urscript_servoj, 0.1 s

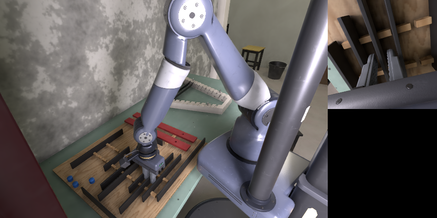R joints -61 47 107 0 26 134, 239 319 34, 0 0 -100, 96 29 0, 20. Torso joints 529. Base. Camera -171 535 615, 70 -49 -53, -59 -81 -3
servoj([-1.0615, 0.8233, 1.8712, -0.0073, 0.4462, 2.3413])
rq_move(209)
set_torso([0.529])
set_base([0.000, 0.000, 0.0000])

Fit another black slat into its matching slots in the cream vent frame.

servoj([-1.0603, 0.8241, 1.8651, 0.0062, 0.4586, 2.3278])
rq_move(255)
